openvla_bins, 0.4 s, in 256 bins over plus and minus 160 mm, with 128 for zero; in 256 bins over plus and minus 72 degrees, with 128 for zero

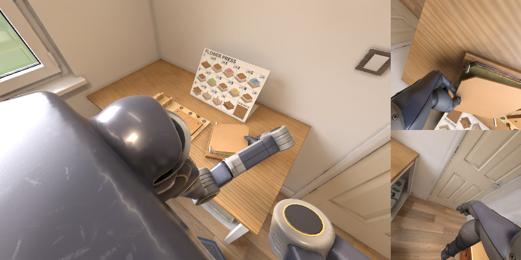R 465 358 290, 0 64 77, 85 -41 34, 96, tips 15 -12 123, 21 106 124, 4 106 125, -13 107 122, -28 104 102. L 243 42 768, -45 -32 83, -58 -61 -54, 0, tips 14 -40 124, 17 -53 126, 6 -45 63, -10 -43 56, -22 -42 51. Base. Head 58 50. Camera 1507, 0 -64 -77

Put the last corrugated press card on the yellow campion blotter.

128 128 128 128 128 128 255 128 128 128 128 128 128 128 128 128 128 128 128 128 128 128 130 134 134 128 128 128 0 129 128 128 128 128 128 128 128 128 128 128 128 128 128 128 128 128 128 128 128
